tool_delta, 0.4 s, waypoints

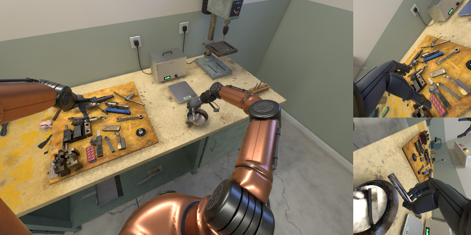R 101 676 623, -7 93 35, -98 -1 -18, 11, tips 13 27 104, 18 51 105, 3 50 105, -11 48 102. L -379 463 411, 0 100 0, 43 0 -90, 81, tips 13 10 103, 18 -89 104, 3 -89 105, -11 -90 102. Camera 777, 0 77 63, 100 0 0

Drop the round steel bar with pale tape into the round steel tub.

R494464507501497500489t499519493i499489496m500495498r501497499 L500500500
